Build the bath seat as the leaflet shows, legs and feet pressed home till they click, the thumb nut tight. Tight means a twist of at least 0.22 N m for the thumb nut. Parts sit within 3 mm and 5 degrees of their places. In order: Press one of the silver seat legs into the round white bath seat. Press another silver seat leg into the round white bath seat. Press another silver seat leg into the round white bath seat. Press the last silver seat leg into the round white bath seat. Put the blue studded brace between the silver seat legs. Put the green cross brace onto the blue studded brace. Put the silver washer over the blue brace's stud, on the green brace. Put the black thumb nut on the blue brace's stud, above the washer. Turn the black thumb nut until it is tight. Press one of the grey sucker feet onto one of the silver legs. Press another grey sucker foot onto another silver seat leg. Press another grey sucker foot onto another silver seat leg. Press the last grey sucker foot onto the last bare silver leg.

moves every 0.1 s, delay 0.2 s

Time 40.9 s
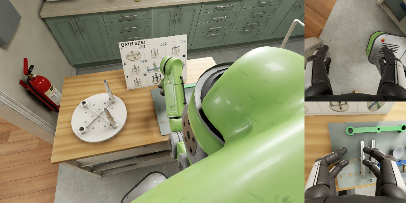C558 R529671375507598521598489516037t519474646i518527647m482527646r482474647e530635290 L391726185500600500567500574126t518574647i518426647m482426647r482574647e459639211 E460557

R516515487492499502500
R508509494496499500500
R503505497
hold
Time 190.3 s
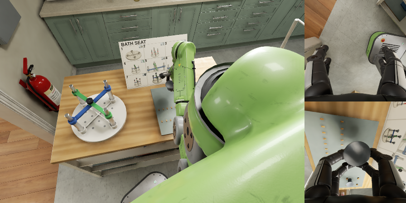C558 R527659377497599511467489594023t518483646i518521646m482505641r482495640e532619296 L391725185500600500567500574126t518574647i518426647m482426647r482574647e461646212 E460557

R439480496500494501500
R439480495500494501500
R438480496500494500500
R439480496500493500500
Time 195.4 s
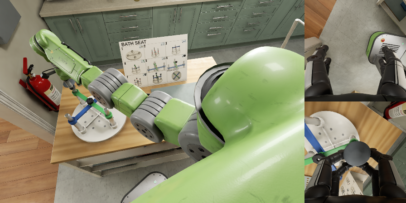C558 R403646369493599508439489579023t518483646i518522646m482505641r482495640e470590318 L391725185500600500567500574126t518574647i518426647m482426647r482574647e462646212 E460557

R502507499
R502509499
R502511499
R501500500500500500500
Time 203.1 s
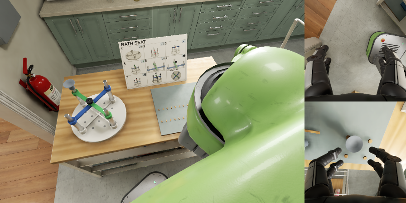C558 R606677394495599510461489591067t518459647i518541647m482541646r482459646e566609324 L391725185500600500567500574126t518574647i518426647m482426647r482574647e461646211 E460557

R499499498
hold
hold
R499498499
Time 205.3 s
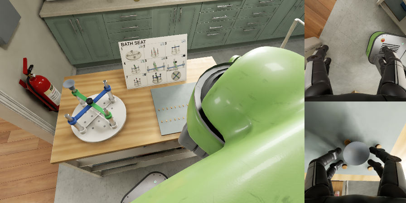C558 R606693394496599510461489591066t518459647i518541647m482541646r482460646e567611326 L391725185500600500567500574126t518574647i518426647m482426647r482574647e461646211 E460557

Rt500512500i500488500m500488500r500512500
Rt500512500i500488500m500488500r500512500
Rt500512500i500488500m500488500r500512500
Rt500512500i500488500m500488500r500512500
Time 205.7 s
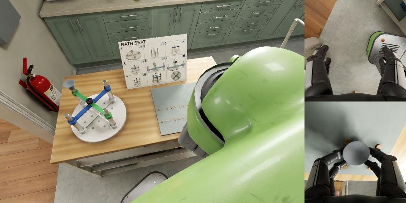C558 R606693394496599510461489591041t518472647i518529647m482529646r482471646e567611326 L391725185500600500567500574126t518574647i518426647m482426647r482574647e461646211 E460557

Rt500503500i500492500m500489500r500510500
Rt500510496i500484494m500488495r500512495
Rt500520490i500469485m500476487r500524487
Rt500529484i500460477m500469480r500531480
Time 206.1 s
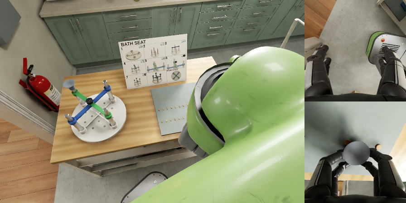C558 R606693394496599510461489591027t518479648i518523648m482516646r482485646e567611326 L391725185500600500567500574126t518574647i518426647m482426647r482574647e461646211 E460557

Ri500462479m500478486r500522486
Rt500530485i500459478m500477487r500523487
hold
hold
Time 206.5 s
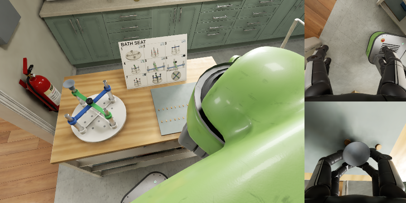C558 R606693394496599510461489591023t518482646i518521646m482505641r482495641e567612326 L391725185500600500567500574126t518574647i518426647m482426647r482574647e461646211 E460557

R500493499
R500486499
R499475498
R496467497
R488461497500499500500
R476462496500498500500
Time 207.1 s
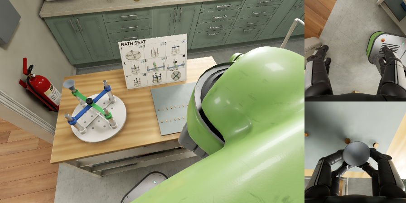C558 R606688394496599510461489591023t518482646i518521646m482505641r482495641e566611325 L391725185500600500567500574126t518574647i518426647m482426647r482574647e461646211 E460557

R461469494499498500500
R449476492499497500500
R441481491499497500500
R438482491499497500500
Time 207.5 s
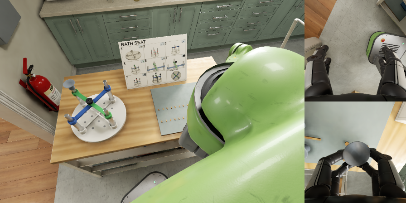C558 R594672393497599510459489590023t518482646i518521646m482505641r482495641e556613318 L391725185500600500567500574126t518574647i518426647m482426647r482574647e461646212 E460557

R437482490499497501500e471500483 Le501500500
R437482490499497501500
R437483490499496501500
R437483491499496500500
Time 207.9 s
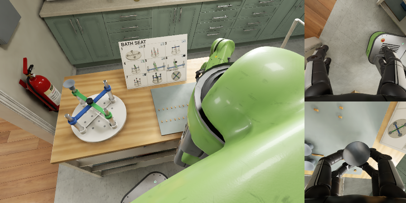C558 R572666390497599510455490589023t518482646i518521646m482505641r482495641e547615312 L391725185500600499567500574126t518574647i518426647m482426647r482574647e461646212 E460557

R437483491499497500500
R437483490499497500500
R437483490499497501500
R437483490499496501500
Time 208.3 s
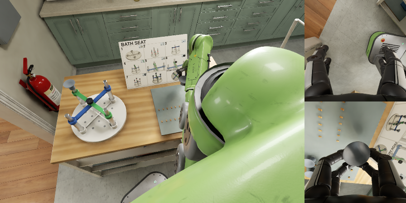C558 R546658386497599510451490587023t518482646i518521646m482505641r482495641e537615306 L391725185500600500567500574126t518574647i518426647m482426647r482574647e461646212 E460557

R437483490
R438482489499497500500e482489499 Le501500500
R439482486499497501500
R440482483
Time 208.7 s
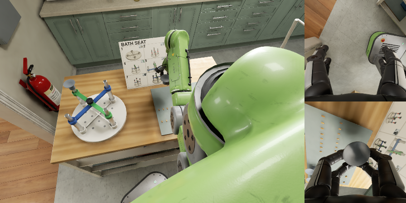C558 R520652382497600509447491584023t518482646i518521646m482505641r482495641e529613304 L391725185500600500567500574126t518574647i518426647m482426647r482574647e461646212 E460557

R441482479500498501500
R443481476
R444482475500499502500
R443483475
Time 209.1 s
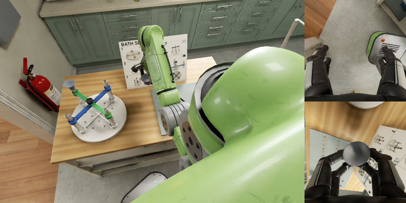C558 R492643374497600509444491582023t518482646i518521646m482505641r482495641e519609302 L391725185500600500567500574126t518574647i518426647m482426647r482574647e461646212 E460557

R444485473499499502500
R444488470e479492497
R445492468500498501500e479495496
R446495466500498501500e478497494
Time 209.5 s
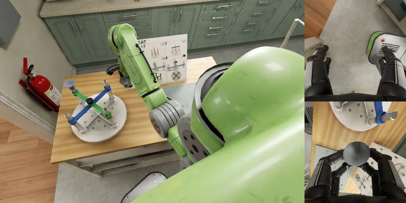C558 R471637365496600509444490582023t518482646i518521646m482505641r482495641e513606301 L391725185500600500567500574126t518574647i518426647m482426647r482574647e461646212 E460557

R447498465500498501500e476498494
R447498465500498502500e474496494
R447499465e473493493
R446498465500498501500e471491494
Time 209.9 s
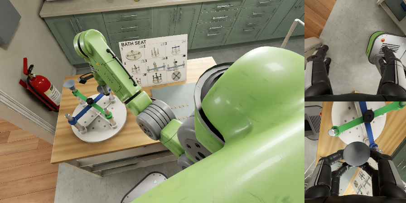C558 R448635352495600509442490581023t518482646i518521646m482505641r482495641e504604299 L391725185500600500567500574126t518574647i518426647m482426647r482574647e462646212 E460557

R447498465500498501500e469493494
R449500466500498502500e470495494
R457503472e473499494 Le500501500
R468506479500499502500
